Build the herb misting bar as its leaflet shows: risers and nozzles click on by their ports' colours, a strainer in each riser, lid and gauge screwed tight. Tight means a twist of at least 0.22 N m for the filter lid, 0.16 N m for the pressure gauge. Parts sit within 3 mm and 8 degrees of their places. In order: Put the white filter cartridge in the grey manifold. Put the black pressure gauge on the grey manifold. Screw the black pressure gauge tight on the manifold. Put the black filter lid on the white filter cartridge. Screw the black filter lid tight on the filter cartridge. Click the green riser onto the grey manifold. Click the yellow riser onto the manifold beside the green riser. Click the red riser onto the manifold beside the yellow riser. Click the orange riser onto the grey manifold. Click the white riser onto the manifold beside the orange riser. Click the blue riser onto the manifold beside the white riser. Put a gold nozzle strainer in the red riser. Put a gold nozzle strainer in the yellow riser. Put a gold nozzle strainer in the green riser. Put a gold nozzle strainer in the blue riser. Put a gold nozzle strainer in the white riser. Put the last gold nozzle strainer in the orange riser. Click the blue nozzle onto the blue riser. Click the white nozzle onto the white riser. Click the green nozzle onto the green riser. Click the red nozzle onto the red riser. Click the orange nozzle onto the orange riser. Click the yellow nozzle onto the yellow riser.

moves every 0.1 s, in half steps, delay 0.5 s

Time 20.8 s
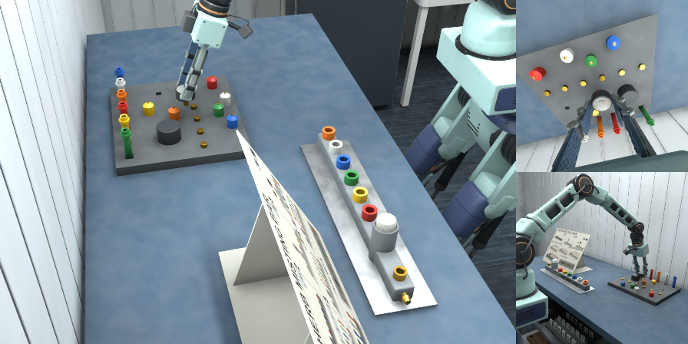C538 R467680547466594492520499402042e568572554

R576486395
R576486393
R578488393
R578488395500502500500
R580490396
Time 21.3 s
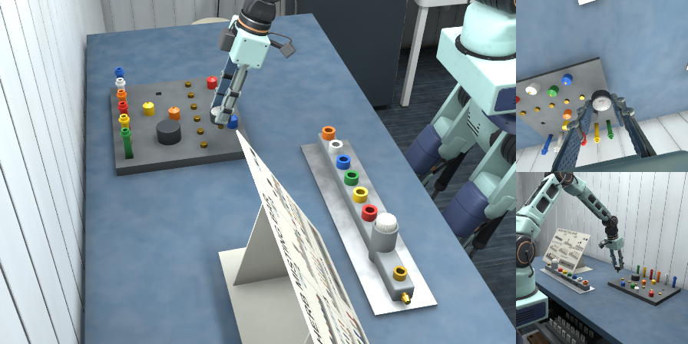C538 R488676518466594493520500402042e586565540

R580492396
R579494397
R579496397e553514459
R583500400e553518458
R583502400e551522461
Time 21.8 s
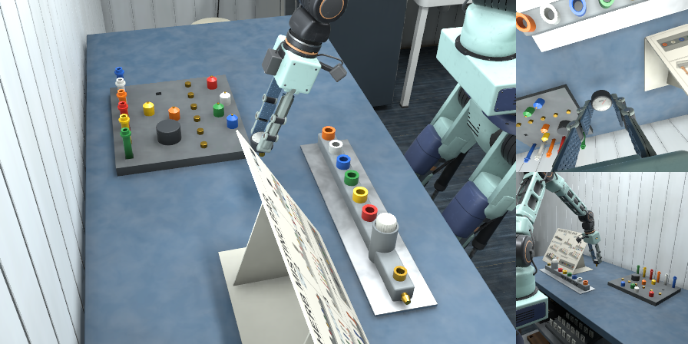C538 R509672490466594493519500402042e602563528

R585502399e546528462
R585504401e542530463
R585506401e540534463
R583508402e536540462
R574516415e529542465
